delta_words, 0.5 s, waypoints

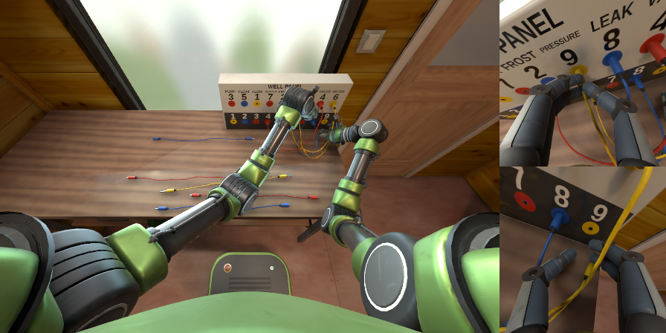R 377 572 604, 0 54 84, 89 -38 25, 18, tips 0 -18 146, 12 17 147, -12 17 146. L 210 466 627, -1 55 84, 89 39 -24, 0, tips 0 8 144, 12 -8 146, -12 -6 146. Base. Head 0 56. Camera 639, 0 83 56, 100 0 0

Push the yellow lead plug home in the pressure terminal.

R right 1 down 3 away 3 tipaway 0 open 1t500500500i500500500m500500501 L right 2 down 2 cw 1t500497499i500505499m500503499 B501500500
